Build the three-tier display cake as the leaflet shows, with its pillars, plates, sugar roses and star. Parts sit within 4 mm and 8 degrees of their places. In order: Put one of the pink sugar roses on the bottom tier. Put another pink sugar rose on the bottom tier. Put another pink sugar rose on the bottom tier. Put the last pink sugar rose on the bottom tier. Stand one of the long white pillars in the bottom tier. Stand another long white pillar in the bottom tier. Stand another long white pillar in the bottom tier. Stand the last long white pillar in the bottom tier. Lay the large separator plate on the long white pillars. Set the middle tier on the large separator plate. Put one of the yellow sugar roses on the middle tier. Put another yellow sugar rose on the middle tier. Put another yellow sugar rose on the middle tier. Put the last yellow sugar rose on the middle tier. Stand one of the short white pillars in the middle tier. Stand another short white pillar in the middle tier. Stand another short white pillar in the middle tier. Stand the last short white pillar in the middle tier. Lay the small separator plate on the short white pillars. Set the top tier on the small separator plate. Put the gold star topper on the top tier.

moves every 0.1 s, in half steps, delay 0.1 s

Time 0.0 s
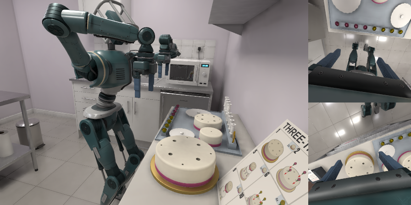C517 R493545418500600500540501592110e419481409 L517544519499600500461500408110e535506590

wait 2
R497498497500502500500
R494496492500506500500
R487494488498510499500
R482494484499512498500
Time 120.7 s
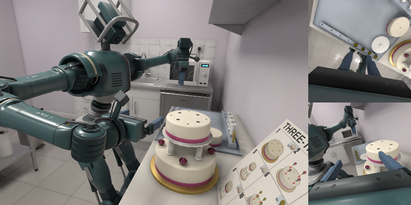C517 R495550371545509589589500455110e401533347 L541550490499600499503499400040e535515561

hold
hold
hold
B500500499
B501496494
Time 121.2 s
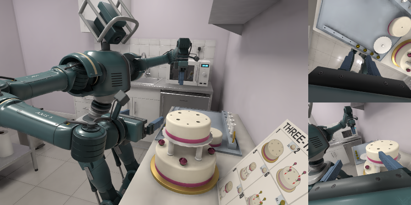C517 R495550371545509589589500455110e401533347 L541550491500600500500500400040e533515563

B502489485
B502482475
B503476466
B504471458
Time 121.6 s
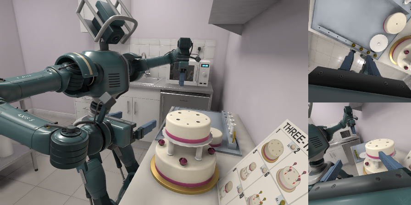C517 R488550363550509586587500450110e395533345 L540550481500600500495500400040e536515555

B504467453
B504466452
B504467453
B504470457
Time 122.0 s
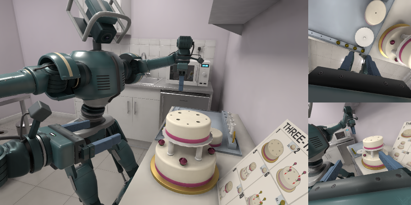C517 R467550342561509579579500439110e374533338 L535550452500600500482500402040e541515528

B503475464
R501500502 B502480472
B502487482
hold
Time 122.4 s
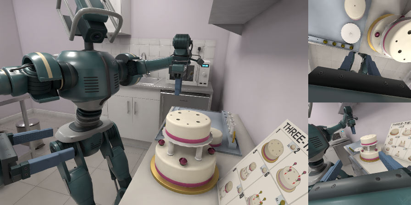C517 R451550330569509572572500431110e356533335 L529550432500600500472500404040e543515505

hold
hold
hold
hold
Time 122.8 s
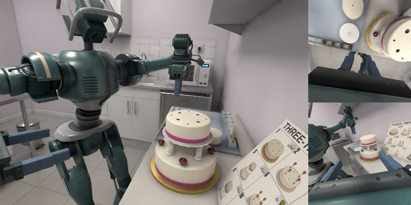C517 R450550330569509572572500431110e354533334 L529550432500600500471500404040e543515502

hold
hold
L492526512
L484556525
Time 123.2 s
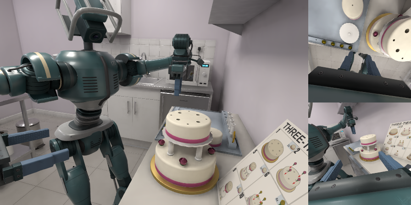C517 R450550329569509572572500431110e354533334 L529550432500600500471500404040e543515502

L479580535
L477592541
L474598545
L474596545
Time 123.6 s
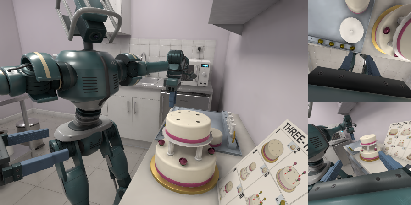C517 R450550329569509572572500431110e354533334 L525565438500600500471500404040e542523510

L474596545
L475596543
L483582530e487520530
L491564516
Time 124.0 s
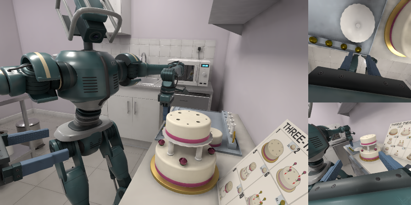C517 R450550329569509572572500431110e354533334 L518588449500600500471500404040e539531520

L496536505
hold
hold
hold
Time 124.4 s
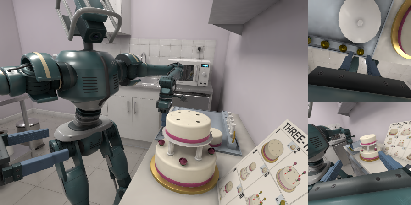C517 R450550329569509572572500431110e354533334 L517595450500600500471500404040e538533522

hold
L501520498
L501540496
L501548496
L501544498
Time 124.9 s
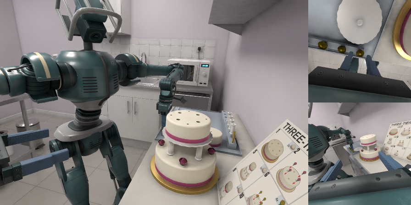C517 R450550329569509572572500431110e354533334 L518599450500600500471500404040e538534521

L498526499
L500510500
hold
L500500500500500500478
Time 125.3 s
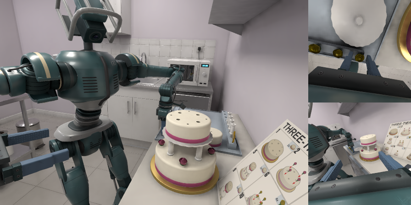C517 R450550329569509572572500431110e354533334 L517605449500600500471500404040e538537520

hold
hold
hold
hold
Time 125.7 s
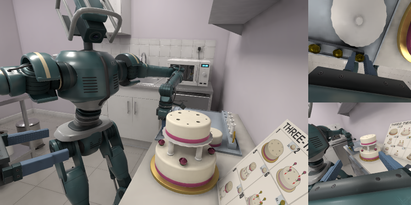C517 R450550329569509572572500431110e354533334 L517605449500600500471500404025e538537520

hold
L500500500500500500493
L500500500500500500504
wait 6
L500474500
L501446498
L502426486
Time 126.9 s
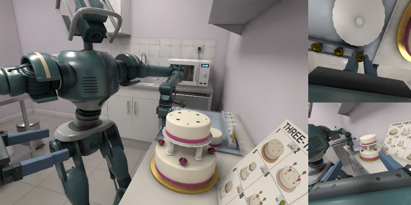C517 R450550329569509572572500431110e354533334 L518601449500600500471500404024e538536521

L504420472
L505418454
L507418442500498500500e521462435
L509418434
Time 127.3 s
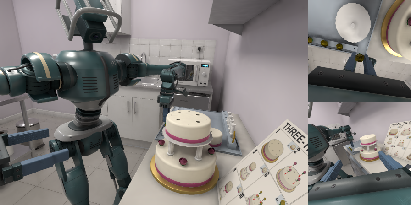C517 R450550329569509572572500431110e354533334 L518587444500600500471500404024e541531516

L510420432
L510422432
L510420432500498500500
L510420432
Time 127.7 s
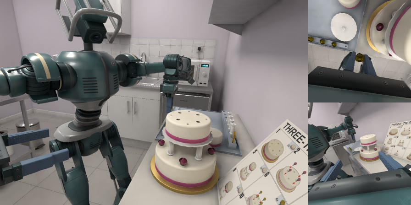C517 R450550329569509572572500431110e354534334 L521567428500600500472500404024e544523500

L510422430
L512430426
L512438418e485448425
L513452408500498500500e478444420
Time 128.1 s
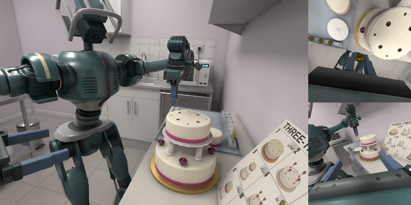C517 R450550329569509572572500431110e354534334 L523552412499600501473500404024e544515484

L515466402e473460415
L516482398498498499500
L516492396
L517496394
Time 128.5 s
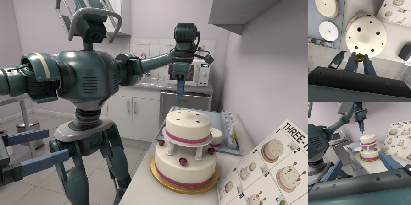C517 R450550329569509572572500431110e354533334 L526545392499600501474501403024e538507466

L515502400499498498500
L512518426
L509532457
L506526481
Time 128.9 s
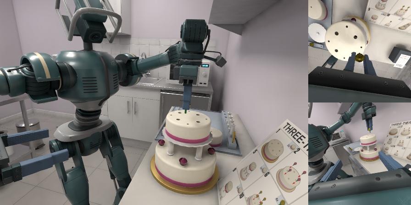C517 R450550329569509572572500431110e354533334 L528547373500600501475501403024e529507448

hold
hold
hold
L506510502
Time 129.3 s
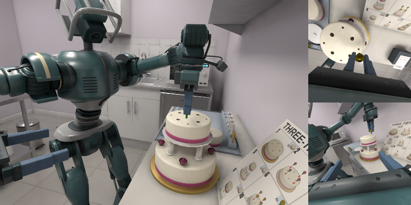C517 R450550329569509572572500431110e354533334 L529549372500600500475500403024e529509446

L509518505
L509522505
L507520504
L504518501
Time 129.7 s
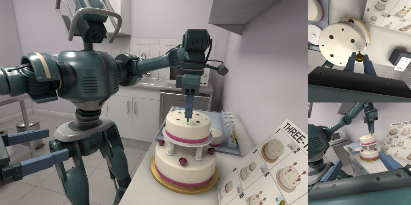C517 R450550329569509572572500431110e354533334 L530552373500600500475500403024e530510447

L502518501
L500522500e503504503
L500524500
L500516500
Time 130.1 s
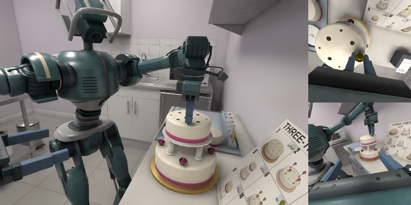C517 R450550329569509572572500431110e354533334 L531557373500600500475500403024e531512447

hold
L500502500
hold
L500502500500500500517
hold
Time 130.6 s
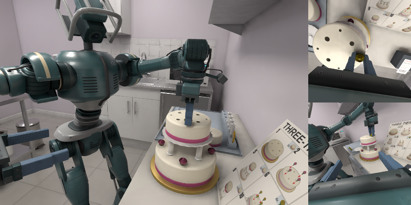C517 R450550329569509572572500431110e354533334 L530558373500600500475500403024e531513448

hold
hold
L500494500
L500470500
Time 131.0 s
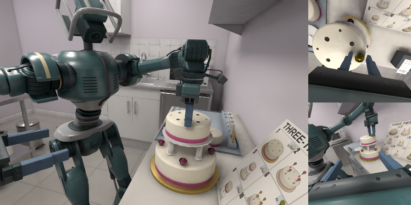C517 R450550329569509572572500431110e354533334 L530558373500600500475500403041e531513448

L499444504
L495444532
L491464564
L494490590
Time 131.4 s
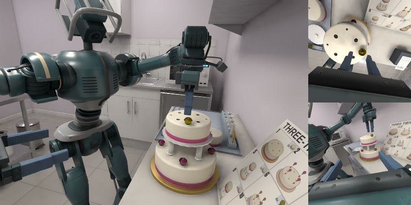C517 R450550329569509572572500431110e354533334 L530549377500600500475500403041e531509449

L493512602500502500500e542502596
L491524608e538508603
L489526607e530514601
L490528605501502502500e523520599
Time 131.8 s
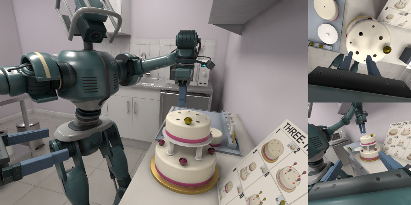C517 R450550329569509572572500431110e354533334 L528551399501600499474500403041e540509469

L490534603
L489544599
L490552597
L491558593
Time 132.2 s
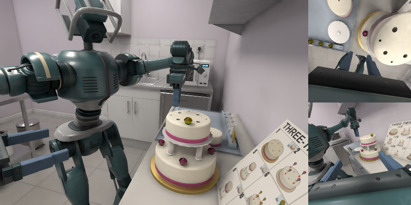C517 R450550329569509572572500431110e354533334 L526559420500600499473499404041e544514490

L492562589502502501500
L493564588
L491566587
L491566587
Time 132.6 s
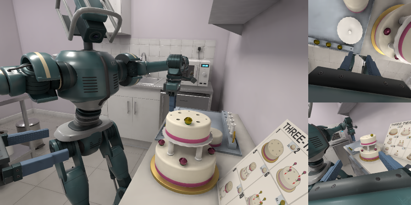C517 R450550329569509572572500431110e354533334 L524571439500600500472500404041e542522510

L491566587
L493564588502502501500
L493564581
L493562558
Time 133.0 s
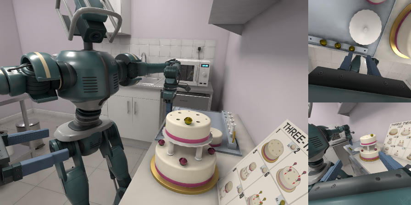C517 R450550329569509572572500431110e354533334 L523585458500600500471500404041e534529530

L497552530500500500500
L500532513
hold
hold
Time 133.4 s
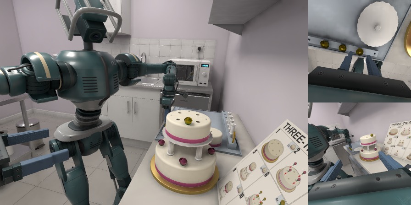C517 R450550329569509572572500431110e354533334 L522595464500600500471500404041e527532538

hold
hold
L499520498
L499540498
L501550498
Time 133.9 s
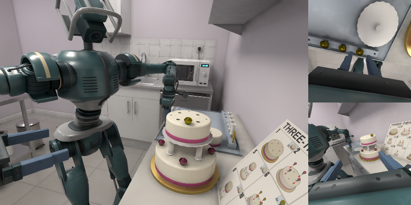C517 R450550329569509572572500431110e354533334 L522596464500600500471500404041e527532538

L500544500
L500528500
hold
hold
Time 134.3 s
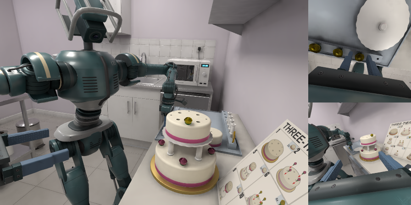C517 R450550329569509572572500431110e354533334 L522605464500600500471500404041e529534537

L500498500500500500477
hold
hold
hold
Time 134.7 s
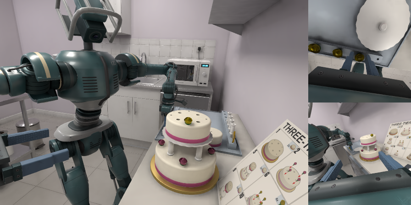C517 R450550329569509572572500431110e354533334 L522605464500600500471500404030e529534537

hold
hold
L500500500500500500493
L500500500500500500504
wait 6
L500474500
L501448496
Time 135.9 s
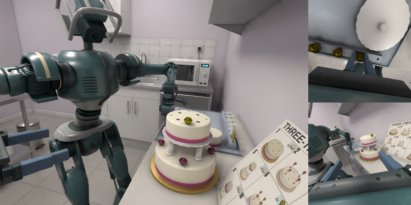C517 R450550329569509572572500431110e354533334 L522604464500600501471500404024e529534537

L505430483
Re498500499 L512426468e523478471
L518426447500498500500
L523430430
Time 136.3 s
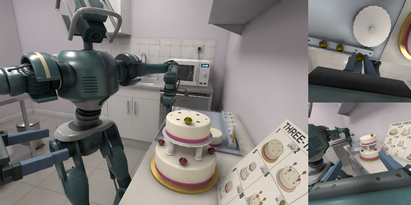C517 R450550329569509572572500431110e354533334 L524589459500600500472500404024e530531535

L525434424500498500500
L527434423500498500500
L527432423
L525434424500498500500
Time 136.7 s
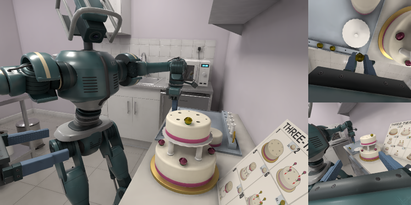C517 R450550329569509572572500431110e354533334 L529575443500600501473500404024e539525519

L525434424e518464424
L525436422498498499500e512462424
L527436423498498499500e507464421
L527438423500498500500e503468420
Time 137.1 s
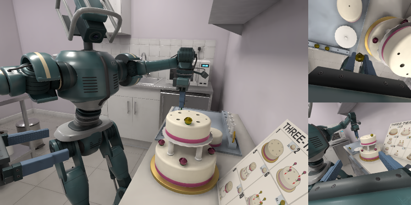C517 R450550329569509572572500431110e354533334 L534561426500600500475500403024e543518502

L526444418500498500500e498468416
L528452412498496499500
L532464407
L534474406501498498500
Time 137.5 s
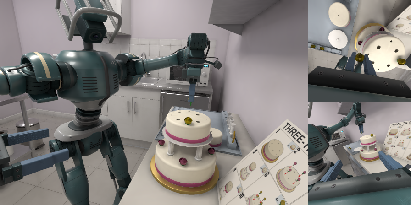C517 R450550329569509572572500431110e354533334 L540550408499600500477500403024e543511484

L535484402501498498500
L532494405499496498500
L525514430
L516530459
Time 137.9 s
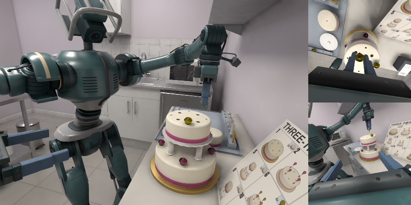C517 R450550329569509572572500431110e354533334 L547547388500600501479501402024e538509462

L510526482
hold
hold
hold
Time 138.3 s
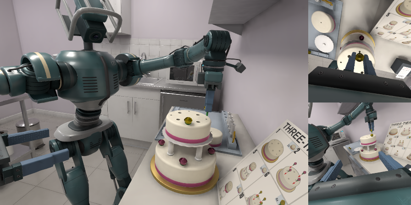C517 R450550329569509572572500431110e354533334 L549551385500600500479500402023e536511457

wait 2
L500506500
L500512500
L500514500
L500512500
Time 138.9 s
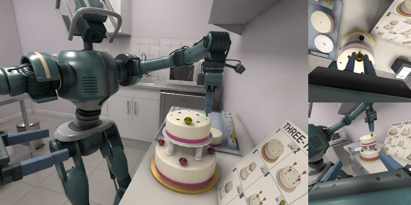C517 R450550329569509572572500431110e354533334 L548552385500600500479500402023e536512457

L500512500e501498504
L500514500
L500520500
L502526501
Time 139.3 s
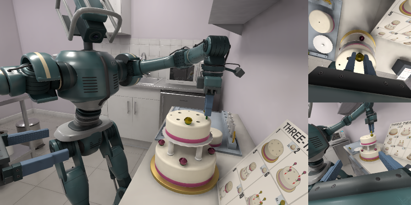C517 R450550329569509572572500431110e354533334 L548555385500600500479500402023e537512458

L502518499
hold
L500504500
hold
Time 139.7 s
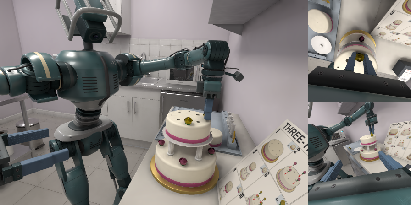C517 R450550329569509572572500431110e354533334 L549558385500600500479500402023e537514458

L500504500500500500517
hold
hold
hold
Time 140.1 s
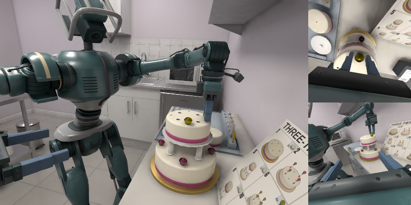C517 R450550329569509572572500431110e354533334 L549558385500600500479500402036e537514458

L499494502
L499468502
L498444506
L491446531
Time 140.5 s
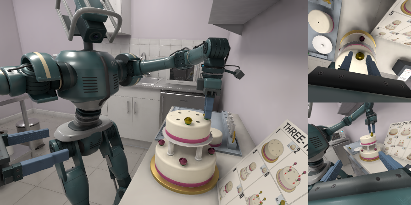C517 R450550329569509572572500431110e354533334 L549554385500600500479500402040e537513458

L483468564500502500500
L481498590e528498594
L477520599
L474532603501502502500
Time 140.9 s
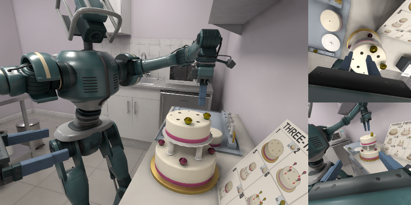C517 R450550329569509572572500431110e354533334 L545549399501600499478500402040e540510470

L474538603501504502500
L476544601
L477546599502502501500
L475550597502502501500
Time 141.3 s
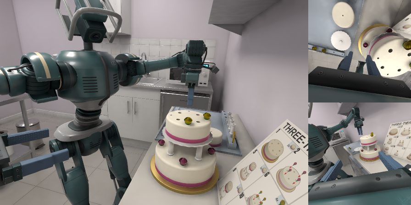C517 R450550329569509572572500431110e354533334 L540557421500600499476500403040e544515492

L476554595e484524595
L478556596502502501500
L478556596
L476556593499504502500
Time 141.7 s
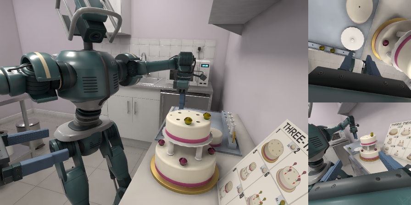C517 R450550329569509572572500431110e354533334 L535568441501600500475500403040e541521513

L476554593
L476554595502502501500
L476556595502502501500
L479554592
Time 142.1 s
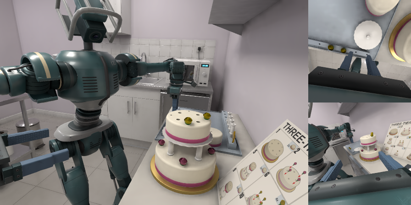C517 R450550329569509572572500431110e354533334 L530580461500600500473500404040e531528534

L480554588500502500500
L485554564
L491550537
L495532515
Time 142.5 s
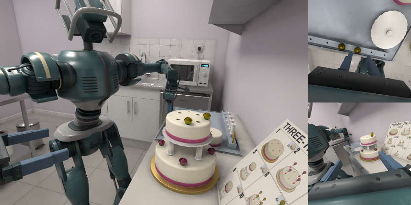C517 R450550330569509572572500431110e354533334 L526592477500600500472500404040e515531550

hold
hold
hold
L502522499
L502542499
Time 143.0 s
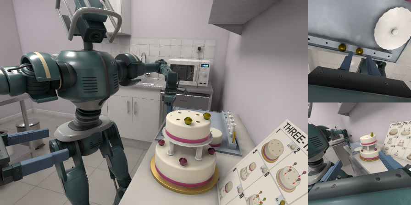C517 R450550329569509572572500431110e354533334 L526594478500600500472500404040e513531552

L502550501
L502544501
L500526500
L500508500
